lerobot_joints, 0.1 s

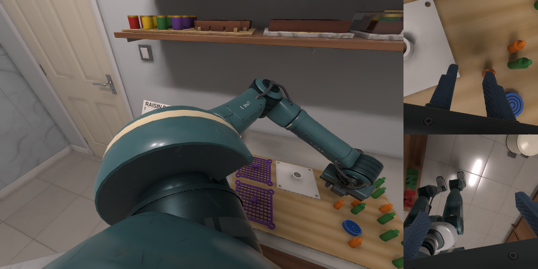R joints 10 132 23 115 -38 98 -147, 284 -304 478, 0 0 -100, 0 -100 0, 110. L joints 89 43 -113 90 -123 61 89, 579 281 99, 44 21 -87, 45 -89 1, 33. Torso joints 483. Base. Head 77 38. Camera 49 84 584, 18 77 -62, 97 -22 0
{"right_j1.pos": 10.2, "right_j2.pos": 131.6, "right_j3.pos": 22.6, "right_j4.pos": 114.6, "right_j5.pos": -38.1, "right_j6.pos": 97.8, "right_j7.pos": -146.7, "right_grip.pos": 100, "left_j1.pos": 88.5, "left_j2.pos": 42.8, "left_j3.pos": -113.2, "left_j4.pos": 90.1, "left_j5.pos": -123.4, "left_j6.pos": 61.3, "left_j7.pos": 89.4, "left_grip.pos": 30, "t1.pos": 483.4, "forward.pos": 0.0, "left.pos": 0.0, "turn_left.pos": 0.0, "pan.pos": 77.1, "tilt.pos": 38.0}

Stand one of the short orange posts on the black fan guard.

{"right_j1.pos": 10.3, "right_j2.pos": 131.6, "right_j3.pos": 22.7, "right_j4.pos": 114.6, "right_j5.pos": -38.1, "right_j6.pos": 97.7, "right_j7.pos": -146.6, "right_grip.pos": 100, "left_j1.pos": 87.3, "left_j2.pos": 37.1, "left_j3.pos": -111.8, "left_j4.pos": 86.2, "left_j5.pos": -123.2, "left_j6.pos": 63.2, "left_j7.pos": 91.6, "left_grip.pos": 30, "t1.pos": 483.4, "forward.pos": 0.1, "left.pos": -0.1, "turn_left.pos": 0.0, "pan.pos": 77.0, "tilt.pos": 38.0}
